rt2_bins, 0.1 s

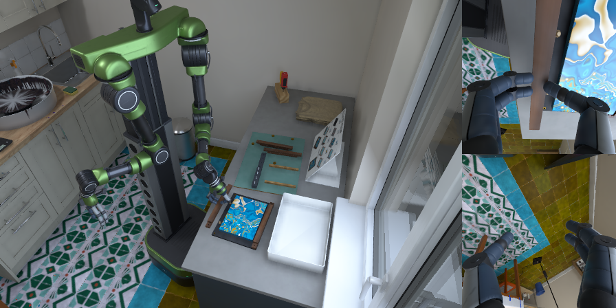R 43 -496 196, 32 -13 -94, 95 0 32, 84, tips 0 -51 146, 12 50 147, -12 50 147. L 377 -19 80, 0 0 -100, 97 26 0, 14, tips 0 15 129, 12 -16 131, -12 -16 131. Base. Camera 1147 -840 1443, -47 57 -67, 79 61 -3

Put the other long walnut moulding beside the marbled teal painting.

0 128 128 128 128 128 128 85 128 128 128 128 128 128 128 128 128 133 129 124 128 128 128 255 128 128 128 128 128 128 128 128 128 128 128 128
